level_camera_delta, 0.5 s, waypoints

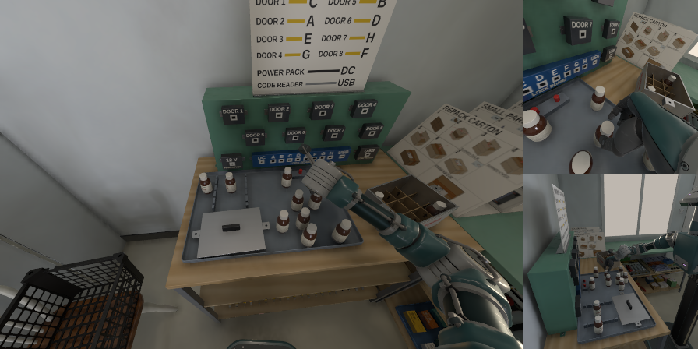R 204 470 416, -14 93 33, 92 0 40, 20, tips 15 22 124, 15 71 126, 6 44 74, -10 40 66, -22 39 59. Base. Camera 579, 0 69 73, 100 0 0

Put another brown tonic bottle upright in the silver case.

R500508500500500500480t500504500i500493499m500500500r500500500l501500500 B500500500
